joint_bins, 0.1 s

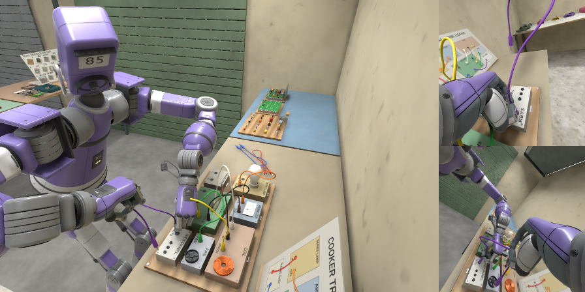R joints 116 87 -77 109 147 -66 -66, 413 -249 274, 12 41 -90, 16 89 42, 0, tips 18 39 107, 20 52 108, 7 45 63, -10 43 57. L joints 109 27 -100 108 69 -37 39, 425 -104 63, -22 -22 -95, -57 82 -5, 0, tips 17 -36 106, 19 -53 108, 7 -44 63, -10 -43 56. Torso joints 401. Base. Camera 744 -580 694, -30 81 -50, 94 35 1

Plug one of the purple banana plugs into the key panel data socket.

128 128 128 128 128 128 128 1 128 128 128 128 128 128 128 128 128 128 128 128 126 128 128 128 126 129 128 0 128 128 128 128 128 128 128 128 128 128 128 128 128 128 128 128
